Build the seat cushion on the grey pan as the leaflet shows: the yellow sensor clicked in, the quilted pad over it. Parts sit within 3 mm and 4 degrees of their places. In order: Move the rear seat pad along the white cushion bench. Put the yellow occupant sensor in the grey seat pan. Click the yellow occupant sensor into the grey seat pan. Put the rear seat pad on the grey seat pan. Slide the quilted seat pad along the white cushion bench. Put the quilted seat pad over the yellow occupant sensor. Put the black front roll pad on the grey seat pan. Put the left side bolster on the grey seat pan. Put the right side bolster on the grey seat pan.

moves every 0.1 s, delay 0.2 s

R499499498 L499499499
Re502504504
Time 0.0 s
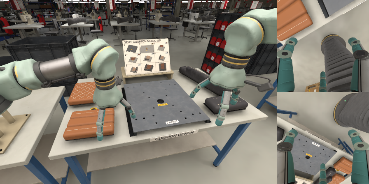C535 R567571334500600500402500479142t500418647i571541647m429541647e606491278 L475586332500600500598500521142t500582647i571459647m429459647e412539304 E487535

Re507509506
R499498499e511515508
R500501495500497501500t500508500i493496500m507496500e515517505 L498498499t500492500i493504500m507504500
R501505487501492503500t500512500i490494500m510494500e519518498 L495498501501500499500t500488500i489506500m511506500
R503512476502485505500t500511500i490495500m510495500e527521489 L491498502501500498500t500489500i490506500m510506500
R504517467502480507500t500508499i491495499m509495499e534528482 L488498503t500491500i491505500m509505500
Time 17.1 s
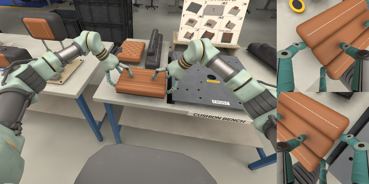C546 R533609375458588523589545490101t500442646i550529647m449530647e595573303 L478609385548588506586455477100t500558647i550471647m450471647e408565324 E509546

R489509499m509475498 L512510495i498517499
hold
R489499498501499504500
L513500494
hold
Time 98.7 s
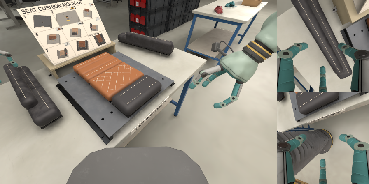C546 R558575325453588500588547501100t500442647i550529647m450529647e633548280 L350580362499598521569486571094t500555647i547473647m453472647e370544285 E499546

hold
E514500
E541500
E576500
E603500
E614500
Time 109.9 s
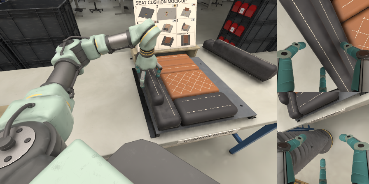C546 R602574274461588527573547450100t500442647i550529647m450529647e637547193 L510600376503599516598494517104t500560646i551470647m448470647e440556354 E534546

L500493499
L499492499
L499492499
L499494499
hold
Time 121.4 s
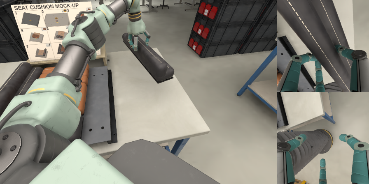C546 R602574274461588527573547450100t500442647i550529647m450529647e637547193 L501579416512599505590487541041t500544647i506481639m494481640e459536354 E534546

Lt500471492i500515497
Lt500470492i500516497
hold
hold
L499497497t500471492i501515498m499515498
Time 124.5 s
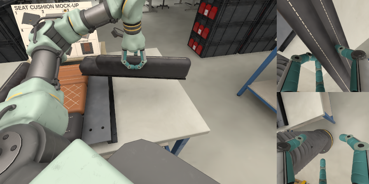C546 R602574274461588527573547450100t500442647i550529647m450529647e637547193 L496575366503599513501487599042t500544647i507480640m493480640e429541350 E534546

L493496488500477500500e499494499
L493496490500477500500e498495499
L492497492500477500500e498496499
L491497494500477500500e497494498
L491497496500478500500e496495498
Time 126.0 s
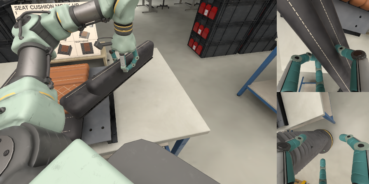C546 R602574274461588527573547450100t500442647i550529647m450529647e637547193 L484575363492599508415489552042t500544647i507480640m493480640e421536347 E534546

L485497505500477500500e492498496
L484497505500477501500e491495495
L483497505500477501500
L483497505500478501500
L483497505500477500500
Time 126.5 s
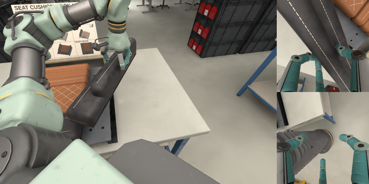C546 R602574274461588527573547450100t500442647i550529647m450529647e637547193 L477575366490599504403490521042t500544647i507480640m493480640e417535345 E534546

L481497505500478500500
L476498503500479500500e486500492
L470501501500482501500e479501488
L465506498500488501500e474505485
L465513496e472512484
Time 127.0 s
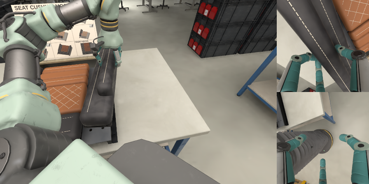C546 R602574274461588527573547450100t500442647i550529647m450529647e637547193 L469575368490599500401490488042t500544647i507480640m493480640e411536341 E534546

L473524496e477516487
L484534497e485518492
L494536498
L499532498
L501519498
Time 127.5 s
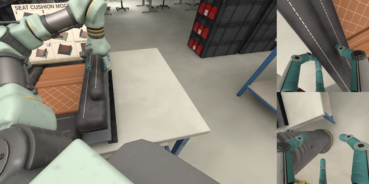C546 R603574274461588527573547450100t500442647i550529647m450529647e638547194 L457586368490599500402490481042t500544647i507480640m493480640e402543336 E534546

hold
hold
hold
L500497498500500500500
hold
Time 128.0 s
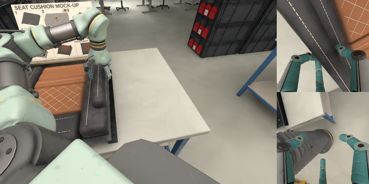C546 R602574274461588527573547450100t500442647i550529647m450529647e637547193 L457593367489599500402490481042t500544647i507480640m493480640e401545336 E534546

L500497499
hold
L496499499500500500500
L492501500501500499500
L491505500
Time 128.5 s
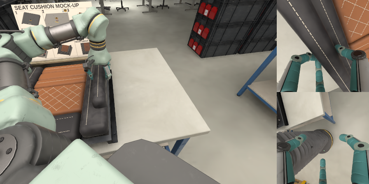C546 R602574274461588527573547450100t500442647i550529647m450529647e637547193 L457593367490599500402490481042t500544647i507480640m493480640e401545336 E534546

L494507500
L498509499
L500510499
L501512498
L500512498
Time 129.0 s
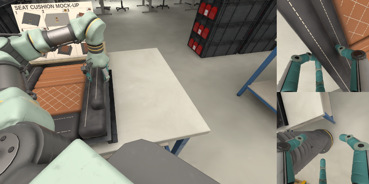C546 R602574274461588527573547450100t500442647i550529647m450529647e637547193 L454598368491600500402491481042t500544647i507480640m493480640e398547334 E534546

L500508498
hold
hold
hold
hold
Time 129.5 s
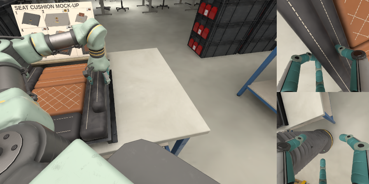C546 R602574274461588527573547450100t500442647i550529647m450529647e637547194 L454601368491600500402491481041t500544647i507480640m493480640e398548334 E534546

L500501499t500486497i500504499m500504499
Lt500499500i500499500m500499500
Lt500502500i501499500m499499500
Lt500503500i503499501m497499501
Lt500503500i504499501m496499501
Lt500507499i515496503m485496503
Lt500514499i530493505m470492505
Lt500519499i535490505m465490505
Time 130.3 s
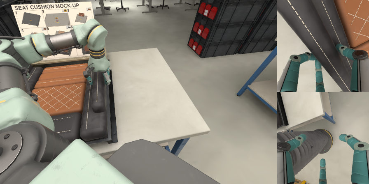C546 R602574274461588527573547450100t500442647i550529647m450529647e637547194 L455602368491600500402491481051t500550647i512478641m487478641e398548334 E534546

Lt500511500i528493503m472494503
Lt500502500i517497501m483497501
Lt500496500
Lt500495500i504500500m496500500
hold
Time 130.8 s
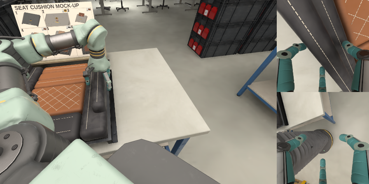C546 R602574274461588527573547450100t500442647i550529647m450529647e637547194 L454602368491600500402491481104t500564646i550470646m450470647e398548334 E534546

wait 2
L500498499
L500497499
L500495499
L500494499
L499493499
L499492499
L500491499
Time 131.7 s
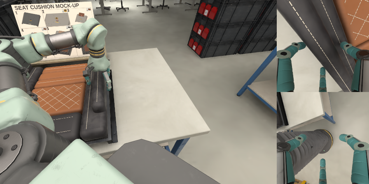C546 R602574274461588527573547450100t500442647i550529647m450529647e637547194 L455601368491600500402491481104t500561646i551470646m448470647e398548334 E534546

L500492499
hold
hold
hold
hold
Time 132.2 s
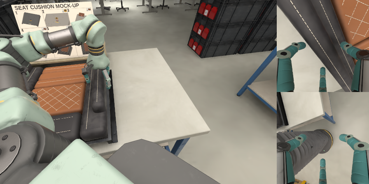C546 R602574274461588527573547450100t500442647i550529647m450529647e637547194 L454598368491600500402491481104t500561646i551470646m448470647e398547334 E534546

hold
L500499500
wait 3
L500489499
L499479498
L497466495
L494460490
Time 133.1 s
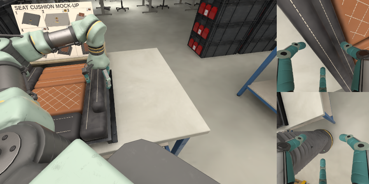C546 R602574274461588527573547450100t500442647i550529647m450529647e637547194 L455597368491600500402491481104t500561646i551470646m448470647e399547334 E534546

L488457482
L483458474
L481461471
L482465472
L485472477e490491489
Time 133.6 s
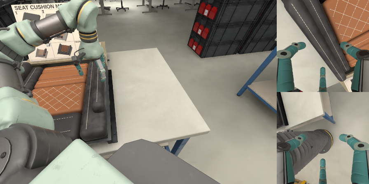C546 R602574274461588527573547450100t500442647i550529647m450529647e637547194 L450580362491600501402491481104t500561646i551470646m448470647e395543331 E534546

L489479482e492491491
L493487488
hold
hold
hold
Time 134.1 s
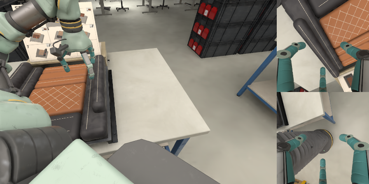C546 R603575274461588527573547450100t500442647i550529647m450529647e637547194 L445571354491600501402491481104t500561646i551470646m448470647e391540327 E534546

hold
hold
hold
hold
hold
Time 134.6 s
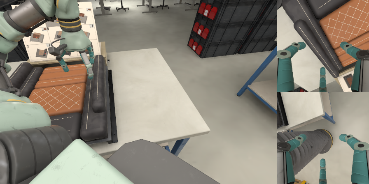C546 R603575274461588527573547450100t500442647i550529647m450529647e637547194 L445571354491600500402491481104t500561646i551470646m448470647e391540327 E534546

hold
hold
hold
hold
hold
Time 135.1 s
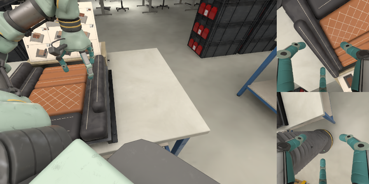C546 R603575274461588527573547450100t500442647i550529647m450529647e637547194 L445571354491600500402491481104t500561646i551470646m448470647e391540327 E534546

done
